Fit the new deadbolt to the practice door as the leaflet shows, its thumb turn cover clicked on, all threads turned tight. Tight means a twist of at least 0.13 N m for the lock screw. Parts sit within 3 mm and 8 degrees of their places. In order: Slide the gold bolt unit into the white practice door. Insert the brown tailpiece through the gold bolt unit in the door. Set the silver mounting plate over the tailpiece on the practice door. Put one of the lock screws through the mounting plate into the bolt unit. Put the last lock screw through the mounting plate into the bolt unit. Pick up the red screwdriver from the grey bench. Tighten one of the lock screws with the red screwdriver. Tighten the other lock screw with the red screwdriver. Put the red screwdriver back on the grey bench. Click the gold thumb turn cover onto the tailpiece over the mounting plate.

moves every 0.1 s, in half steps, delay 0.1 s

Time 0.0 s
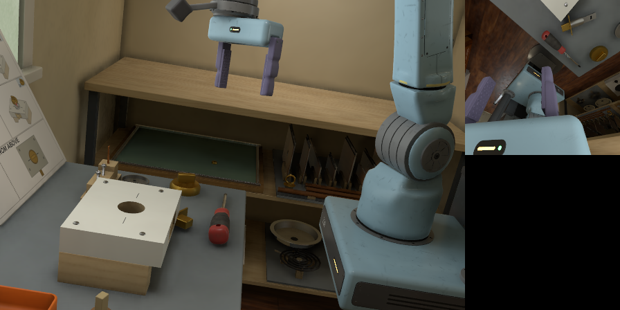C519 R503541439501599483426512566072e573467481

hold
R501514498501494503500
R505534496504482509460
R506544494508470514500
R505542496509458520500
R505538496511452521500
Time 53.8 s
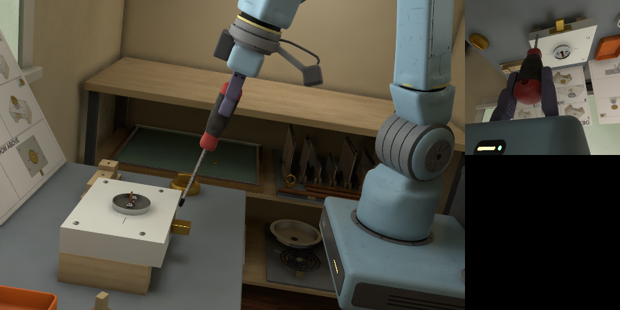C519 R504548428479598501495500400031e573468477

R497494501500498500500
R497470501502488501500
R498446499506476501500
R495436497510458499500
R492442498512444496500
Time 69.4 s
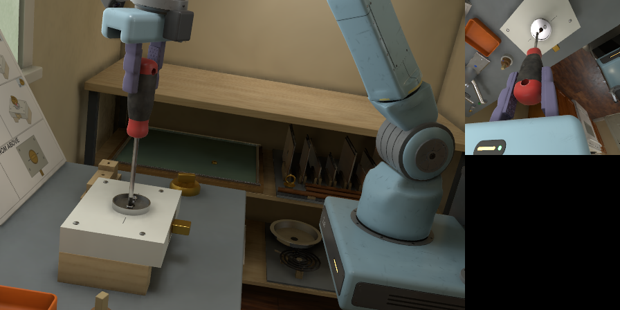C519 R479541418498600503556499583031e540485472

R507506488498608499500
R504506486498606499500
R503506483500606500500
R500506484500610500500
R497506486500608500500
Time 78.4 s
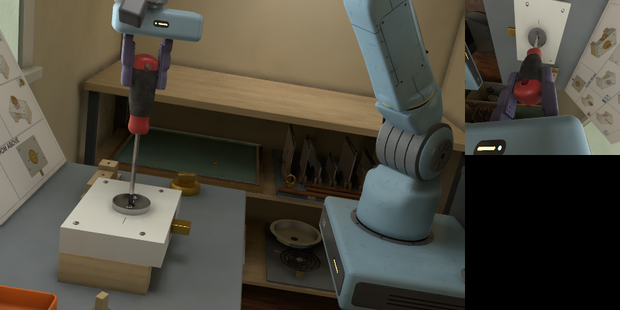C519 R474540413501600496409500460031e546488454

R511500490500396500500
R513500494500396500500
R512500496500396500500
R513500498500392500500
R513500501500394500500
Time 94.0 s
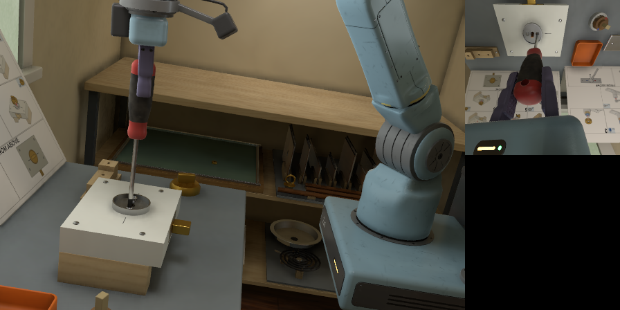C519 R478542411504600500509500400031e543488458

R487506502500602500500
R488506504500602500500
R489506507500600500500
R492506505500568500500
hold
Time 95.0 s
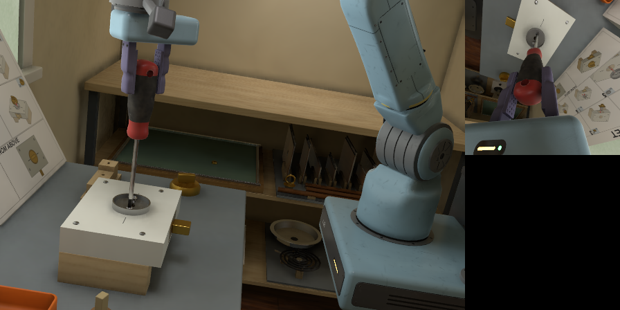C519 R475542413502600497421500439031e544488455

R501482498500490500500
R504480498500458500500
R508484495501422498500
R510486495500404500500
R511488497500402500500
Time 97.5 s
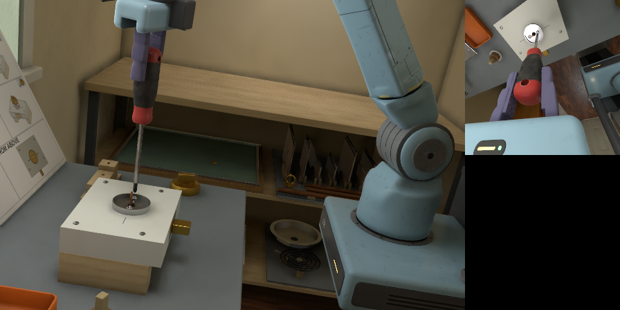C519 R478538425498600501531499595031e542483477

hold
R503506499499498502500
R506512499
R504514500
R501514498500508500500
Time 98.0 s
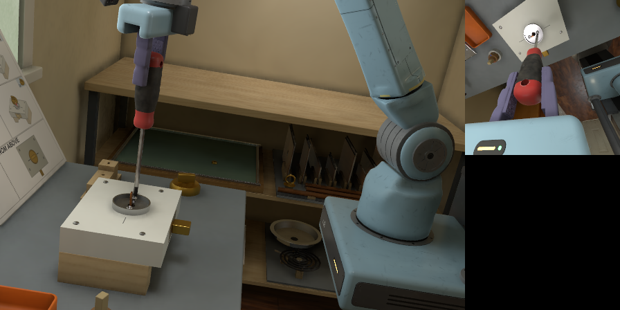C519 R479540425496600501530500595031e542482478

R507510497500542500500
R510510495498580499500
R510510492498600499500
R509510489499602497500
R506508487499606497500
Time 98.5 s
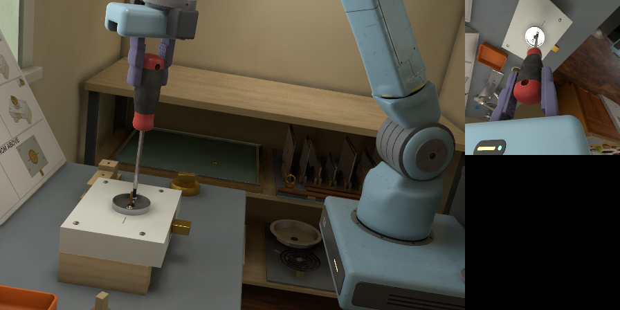C519 R481540424497600503579501562031e545481475

R506510487498606499500
R504510486498608499500
R499510486498608499500
R495508485499608497500
R494508487498608499500
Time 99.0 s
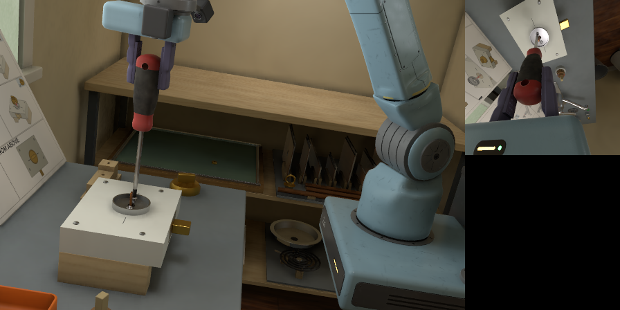C519 R482541421501600503595501468031e546481469

R493508489498608499500
R490508489498606499500
R486508492499608497500
R487508494499608497500
R488508497498608499500
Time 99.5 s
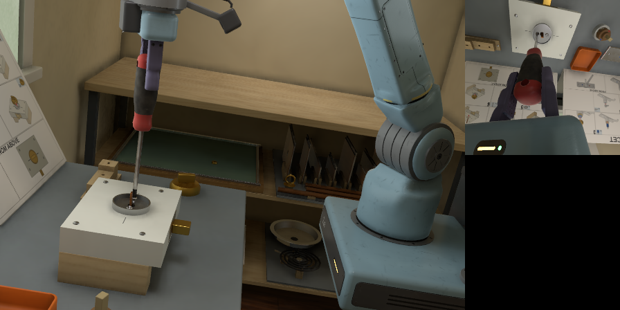C519 R479541418503600500524500403031e546483463

R487508499501608498500
R486508501499606497500
R487508506499608497500
R490508508499610497500
R492508509499608497500
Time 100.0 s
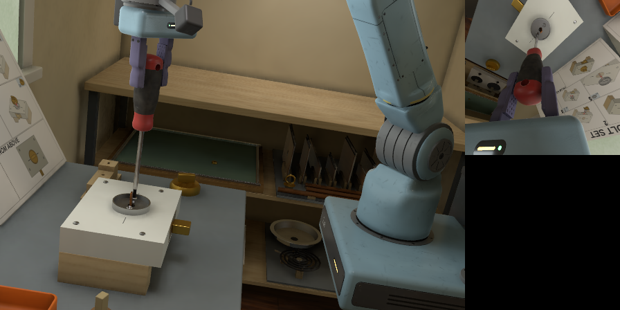C519 R476541419501600497431499428031e547485459

R494508510499610497500
R495508511499606497500
R499508513499606497500
R502508513499606497500
R502508508499572497500
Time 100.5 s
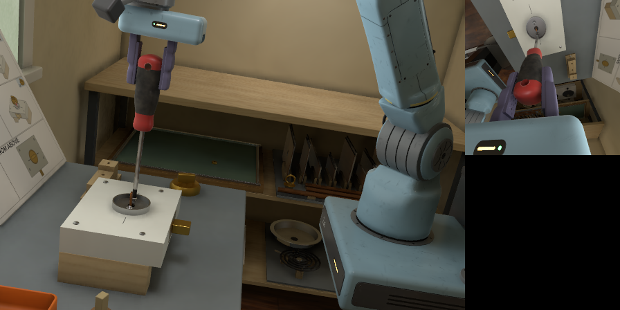C519 R474541422498600496402499520031e550484455

R502508501501530498500
hold
hold
R500500500499498497500
R501492498501490498500
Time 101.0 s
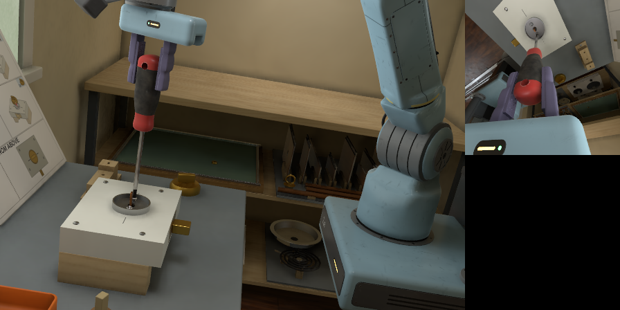C519 R474541423497600497409499541031e552484454

R500490493501452498500
R500494488500414500500
R497500489500398500500
R503500488500396500500
R506500487500394500500
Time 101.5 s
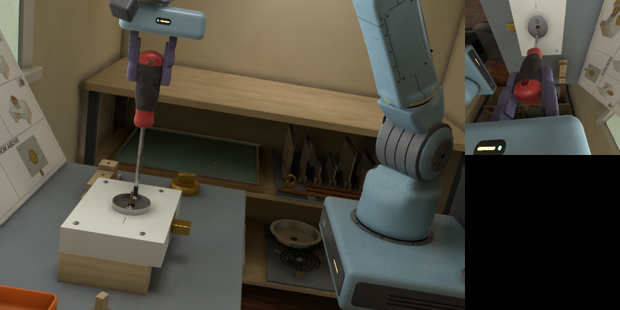C519 R475539420500600496402500478031e549484456

R509498489502394501500
R511500490502396501500
R511500493500396500500
R512500496500394500500
R513498498502394501500
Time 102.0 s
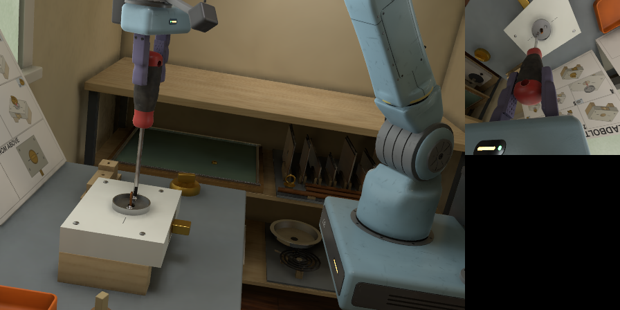C519 R477539418503600498466499406031e546485460

R513500501502396501500
R514500504502394501500
R512500507502396501500
R512500507502394501500
R508500510500394500500
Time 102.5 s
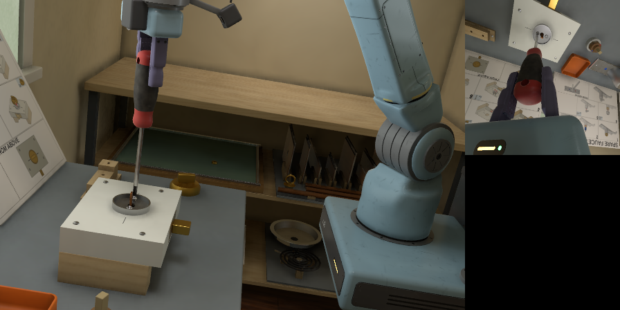C519 R480540419502600502560500420031e546483464

R507498511500394500500
R503500514502392501500
R502500513502394501500
R499500513500394500500
R496500514500396500500
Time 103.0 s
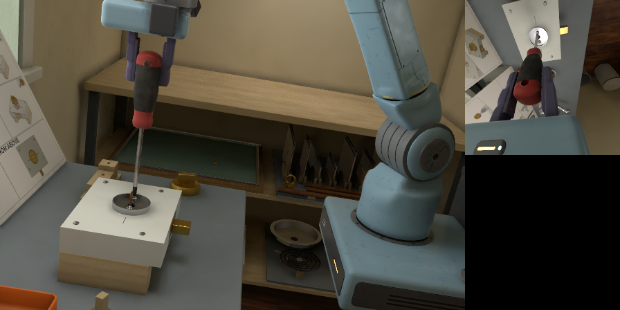C519 R482540422499600504600500509031e546481470

R494500513502394501500
R491500511502392501500
R490498508500396500500e483506525
R489500507500402500500e479508522
R492502502500438500500
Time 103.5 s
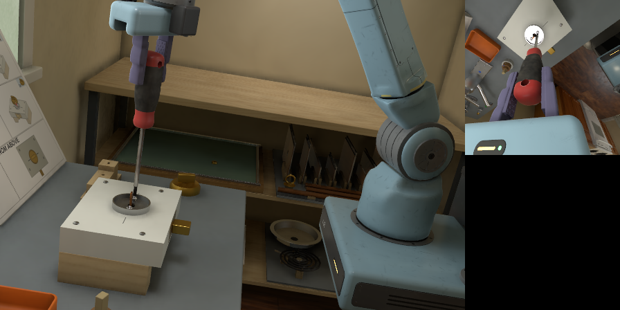C519 R480539425496600502547500588031e544481476

R498504499500478500500
R500508500
R500510500500504500500
R504510498498538499500
R509508496498578499500
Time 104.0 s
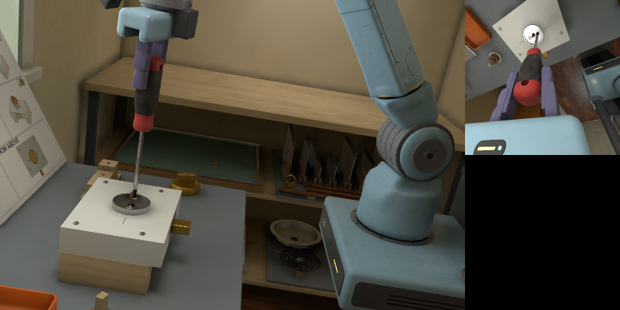C519 R479541425496600501535500594031e542482478

R510508492498598499500
R509506489501602498500
R507506488499604497500
R506508487498608499500
R504508486498608499500
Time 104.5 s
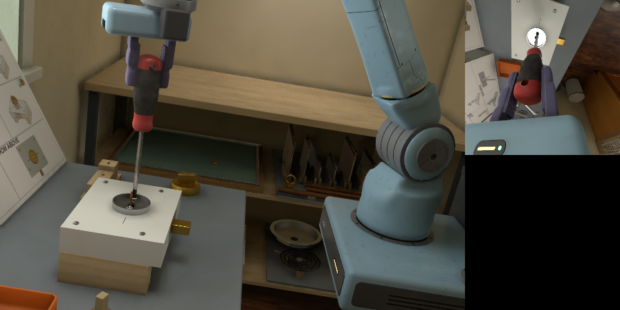C519 R481541423499600503596500529031e545481473

R500508484500608500500
R498508485498608499500
R494508487498610499500
R491508488498608499500
R490508489499610497500
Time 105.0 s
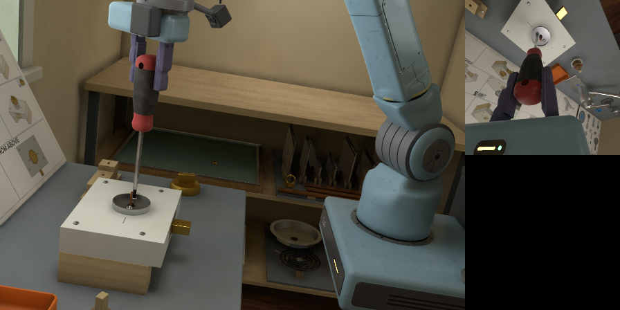C519 R481541419502600502576500435031e546482467

R488508493499608497500
R487508494499610497500
R486508496501608498500
R487508499501606498500
R486508503498610499500
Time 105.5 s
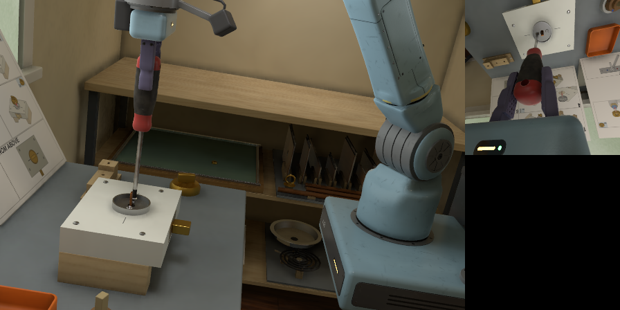C519 R478541418503600499487500401031e546484461

R487508506498610499500
R489508507499608497500
R490508508499610497500
R494508510499610497500
R495508511499606497500
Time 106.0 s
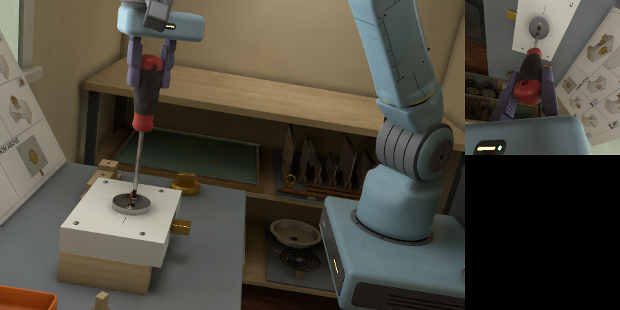C519 R475541420500600496409499459031e548485458

R499508513499610497500
R502508513499608497500
R502508508501576498500
R502508501501532498500
hold
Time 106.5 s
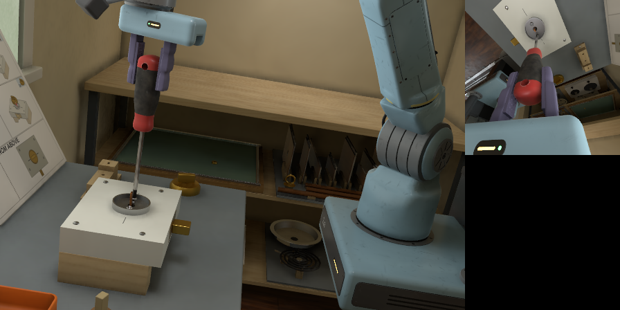C519 R474541423497600497408499540031e552484454

hold
R501498498
R501492498501490498500
R501490494500454500500
R499494490500416500500
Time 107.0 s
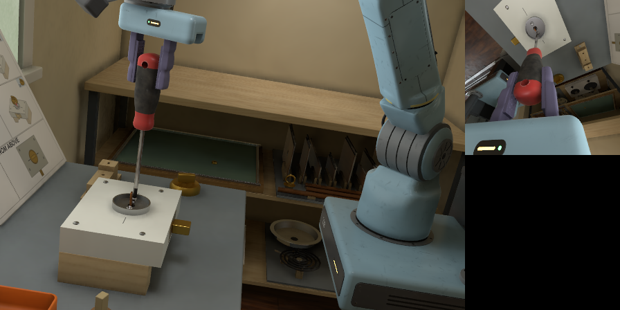C519 R475540422498600497406499534031e552484454

R498498487500398500500
R501500487501394498500
R506500487503394499500
R507500488502396501500
R511500490500392500500
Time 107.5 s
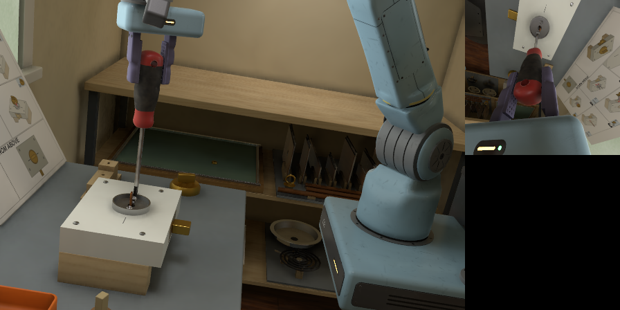C519 R475540419502600498418500443031e547485458

R513498494500392500500
R512500496500396500500
R513500498502396501500
R513500501502396501500
R515500502500392500500
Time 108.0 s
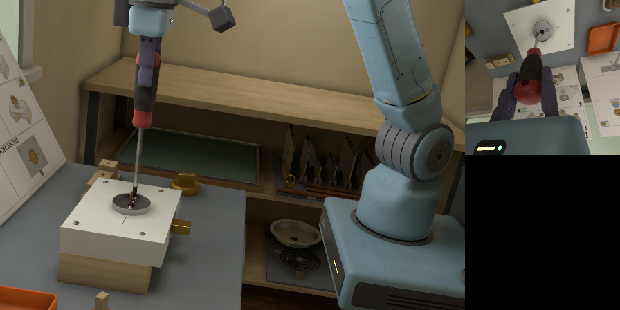C519 R478540418503600500505500400031e546485461

R512500507500394500500
R511500509502394501500
R510500511502394501500
R507500511500394500500
R503500514500394500500
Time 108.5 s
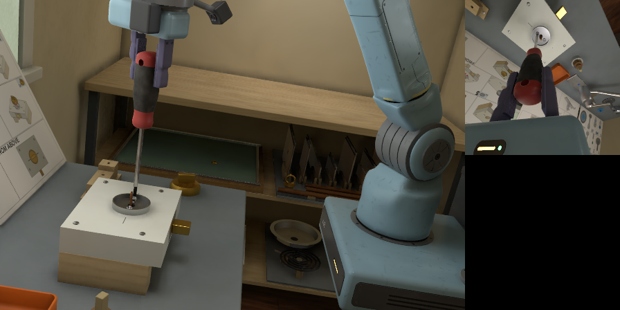C519 R481540420502600503587500451031e546482466

R502498513502396501500
R499498513502394501500
R496500514500394500500
R493500512500394500500
R492500509500394500500
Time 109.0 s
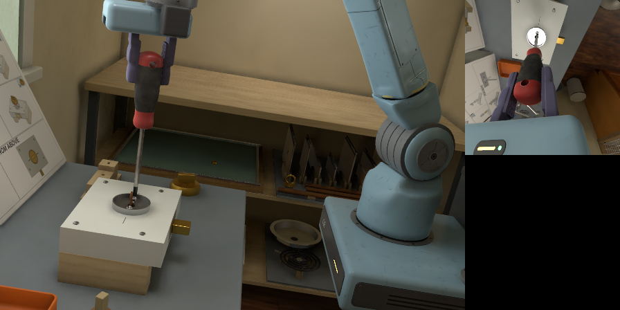C519 R481540424498600503588500547031e546481473

R490500508500398500500
R489500507502404501500
R491502504502436501500
R497504501500476500500
R500508500
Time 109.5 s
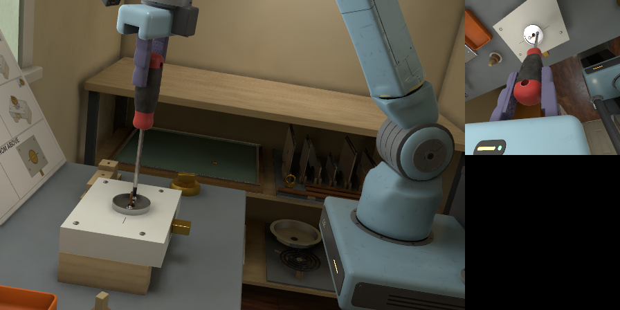C519 R479540425496600502531500595031e543482477

R501510498500504500500
R505508496498538499500
R509506496498578499500
R511506493498598499500
R509506489498604499500
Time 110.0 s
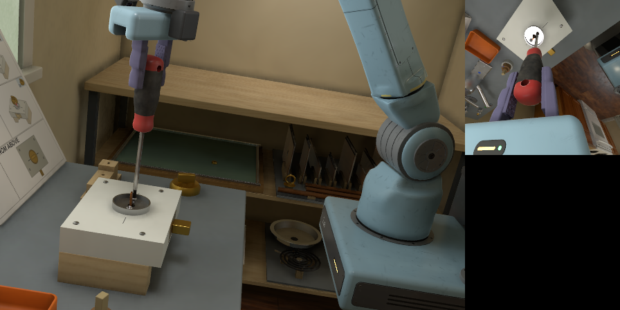C519 R480541425496600502563501577031e544481476

R507506488498604499500
R507506485498608499500
R502506485498608499500
R500506484498608499500
R497506486498606499500
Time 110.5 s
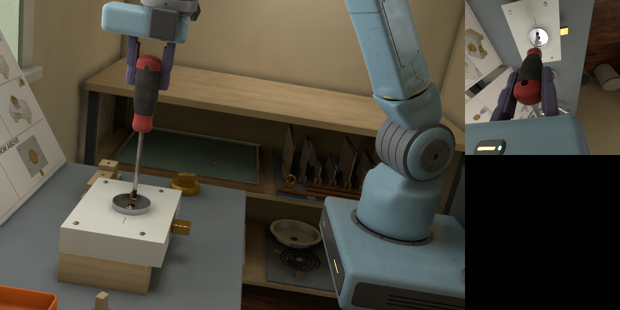C519 R482541421500600504599501489031e546481470

R494506487498606499500
R491506488498608499500
R490508489498612499500
R489508491498610499500
R485508493499608497500
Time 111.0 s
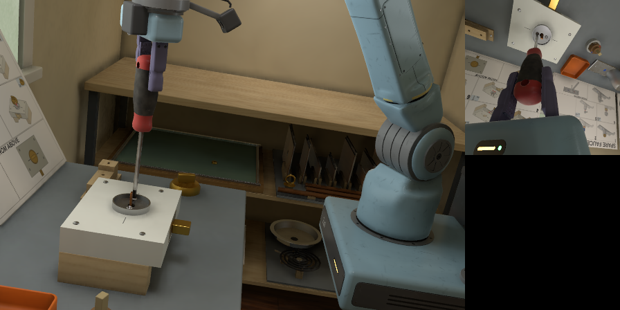C519 R480541418502600501544500410031e546483464

R486508496499606497500
R487508499498610499500
R487508502500610500500
R486508503499608497500
R488508509499608497500
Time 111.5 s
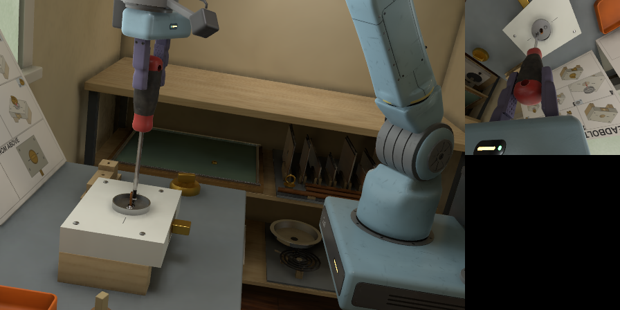C519 R476541418502600498448499415031e547485459

R491508511498608499500
R494508510498608499500
R495508511499608497500
R497508512499608497500
R502508513499606497500
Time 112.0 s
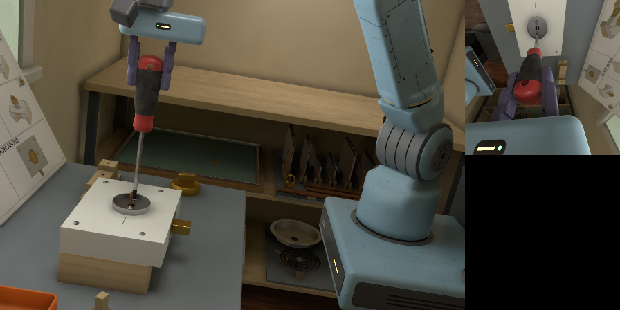C519 R474541421499600496400499499031e549484456

R502508508501576498500
R501508503501536498500
R500508500
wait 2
R501502498
R501492498501496498500
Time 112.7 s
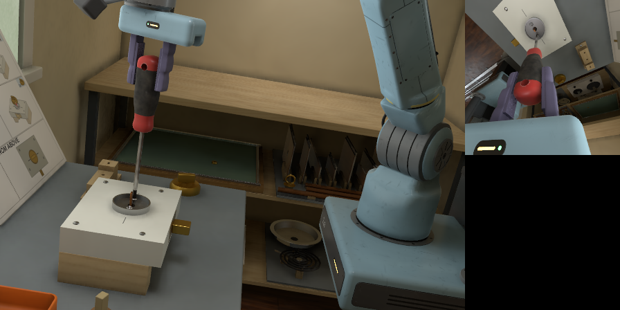C519 R474541423498600497409499541031e552484454

R500490496500466500500
R501492491500424500500
R500498488500400500500
R501500487500394500500
R505500489502396501500
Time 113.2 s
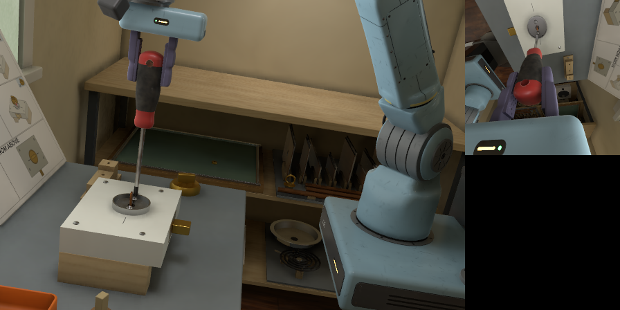C519 R474540421500600496400499493031e550484456

R507500488502394501500
R509500489503396499500
R510500492501396498500
R512500496500394500500
R513500498500396500500
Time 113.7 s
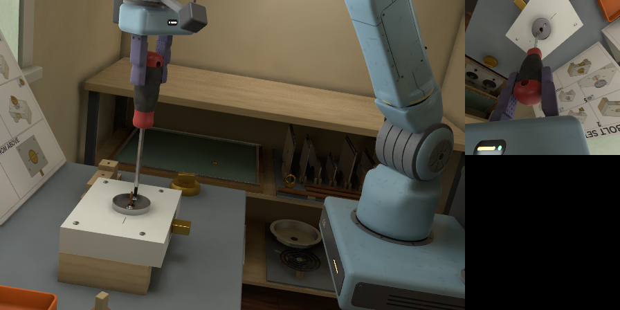C519 R476540418503600498452500412031e546485459

R514498499502394501500
R513500501502394501500
R513500506500394500500
R511500509500392500500
R510500511502396501500
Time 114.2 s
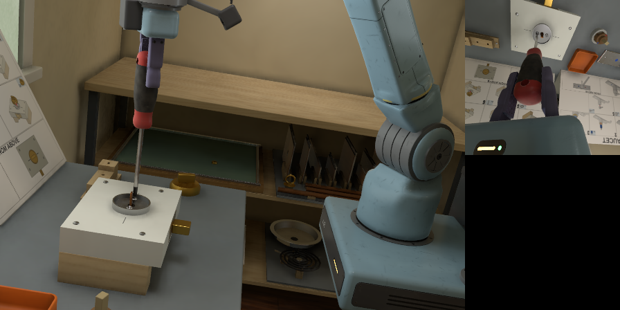C519 R480540418503600502548500412031e546484463

R508498510502396501500
R504500512500394500500
R502500513500396500500
R501500514500396500500
R497500512502394501500
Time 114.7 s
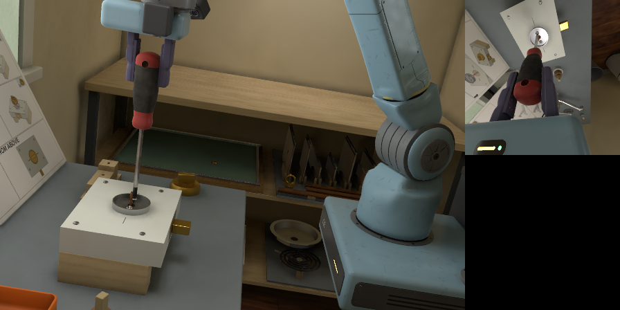C519 R482540421500600504600500492031e546482469

R494500513502396501500
R491498511500396500500
R489498510500394500500
R489500507500398500500
R493502503500428500500
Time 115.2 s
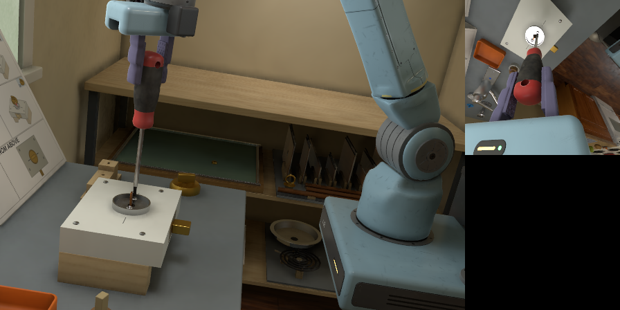C519 R480540425497600503560500580031e544481475

R496504502500468500500e490506513
R500508500500492500500
R500510500
R504508498500526500500
R508506495499568497500
